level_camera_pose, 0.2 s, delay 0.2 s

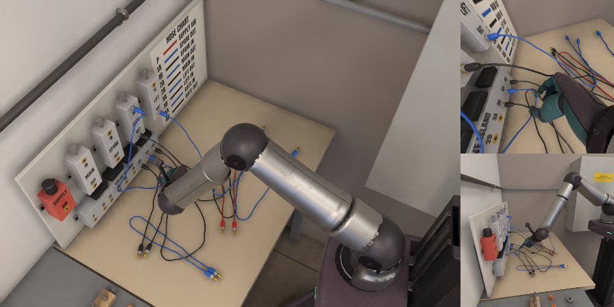R -204 1204 805, -60 67 44, 70 18 69, 12, tips 15 28 124, 15 66 125, 6 44 74, -10 41 65, -22 40 59. Base. Camera 1280, 0 80 59, 100 0 0
R449801451440567544570518569012t500500500i500500500m500500500r500500500l500500500 B500500500

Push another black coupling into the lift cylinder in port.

R462802444465588533581511558012i500501500l501499501
